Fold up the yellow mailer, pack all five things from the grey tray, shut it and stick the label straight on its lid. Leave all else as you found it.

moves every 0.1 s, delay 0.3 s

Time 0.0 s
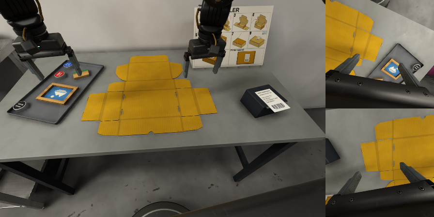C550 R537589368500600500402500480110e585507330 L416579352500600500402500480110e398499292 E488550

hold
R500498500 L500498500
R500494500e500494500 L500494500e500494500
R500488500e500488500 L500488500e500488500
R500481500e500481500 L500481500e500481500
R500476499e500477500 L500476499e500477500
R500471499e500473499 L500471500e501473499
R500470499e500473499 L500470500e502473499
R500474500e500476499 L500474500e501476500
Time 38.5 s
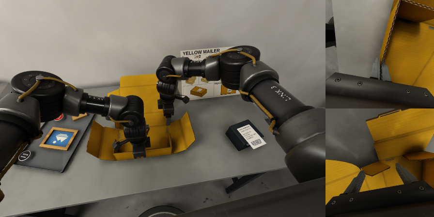C550 R507656366500600501512501401087e556564343 L477666320500600499488501599003e425566315 E488550

R502505489
hold
hold
hold
R502506490
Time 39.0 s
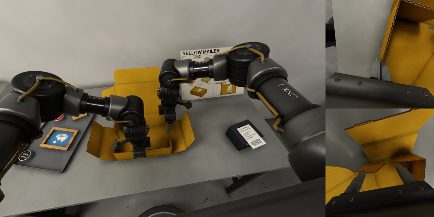C550 R508654357500600501512501401086e562562344 L477666320500600499488501599003e425566316 E488550

R503507482496501499500
R504510476
R503513477
R503514480
R502514485
R502511492
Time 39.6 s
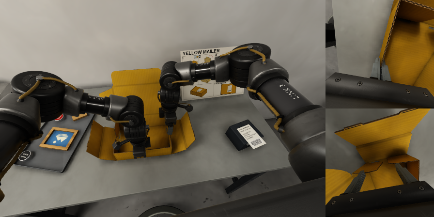C550 R509655352500600500511500401086e563563343 L477666320500600499488501599003e425566316 E488550

hold
hold
hold
R500507501 L497509501499500500540
L497506501499500500540
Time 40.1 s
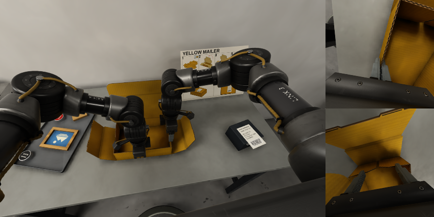C550 R509657345500600499511499401085e564565343 L477666321500600499488501599003e425566316 E488550

L496504502499500500540
L497496503499500500540
L498474503499501500531e496476503
L497455503500503500500
L488450504500510500500
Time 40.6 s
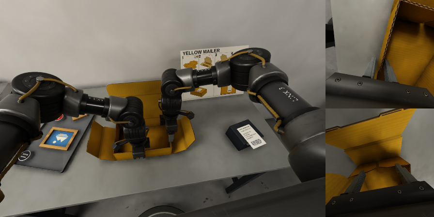C550 R509657345500600499511499401085e564565343 L477667320500600499488501599031e425566315 E488550

L476459505500518500500
L462470506500530500500
L451479508500538500500
L444486510501542500500
L443489512503542500500e454478482
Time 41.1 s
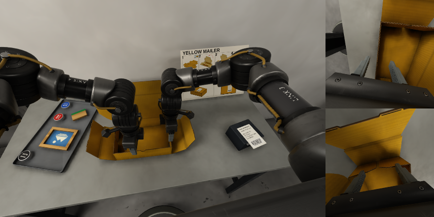C550 R509657345500600498512498401085e564565343 L470647322500600499504501600055e419551316 E488550

L442493514505543501500
L442496518507542501500
L442500519508541500500
L442501521509540500500
L443503520509537499500
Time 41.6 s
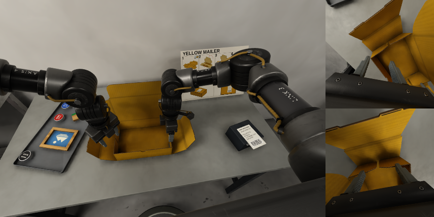C550 R509658345500600498512498401085e564566343 L444642326500600505568496574055e397540308 E488550

L446504518508533497500e449512459
L452509516506524491500e454518459
L459515512502515486500e463520464
L468520510500507482500e472524471
L479523508499503480500e482527480
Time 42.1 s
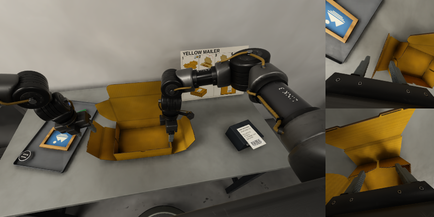C550 R509658345500600498512498401085e564566343 L417642335510598516597487520055e373541292 E488550

L496530506500501479500
L511533505502500479500
L523527504503500479500
L527516505503500479500
L529508505503500480500
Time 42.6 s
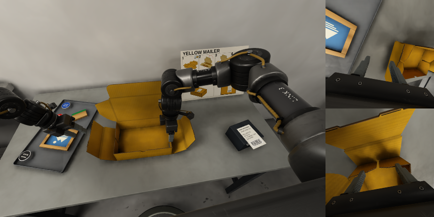C550 R509658345500600498511498401085e564566343 L407653339541590515590457511055e361553280 E488550

L528507504502499480500
L528507504502499482500
L528507504502499485500
L529506505503498491500
L530505504504496496500
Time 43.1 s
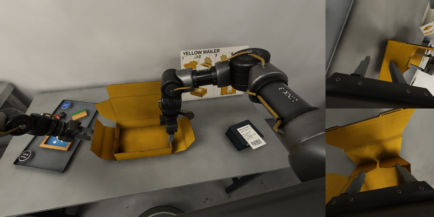C550 R509658345500600498511498401085e564566343 L419660340568571519570430509055e361569277 E488550

L529498504504495502500
L526492504505493506500
L524490504506492511500
L522492503507491514500
L520496503506492517500e504490511
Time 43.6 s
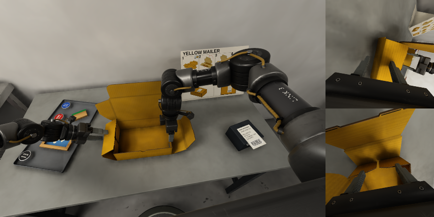C550 R510658345501600498511498401085e564566343 L432660342573562527563423508055e363577276 E488550

L517499503506493518500e509490517
L516502503505495519500e515493522
L515504503504496519500e520496525
L515506503503497520500e526497530
L514507503503497520500e531494534
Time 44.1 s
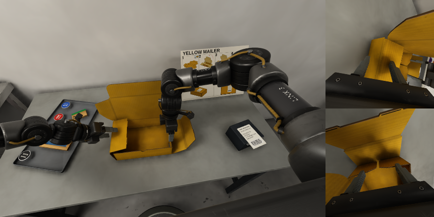C550 R509657345500600498512498401085e564565343 L442656343551574543579439509055e363573278 E488550

L512508503502498520500e535494535
L508510503500499521500
L505512503498500521500
L502513503497500521500
L498516503497500520500
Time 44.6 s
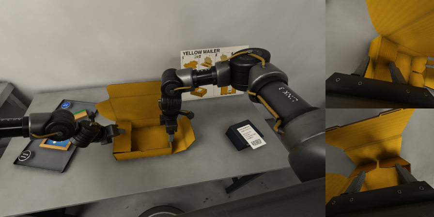C550 R509657345500600498512498401085e564565343 L448659344523583550594467511055e375571292 E488550

L495518503498500517500
L490521503498499511500
L485522503
L488516502
L494508502
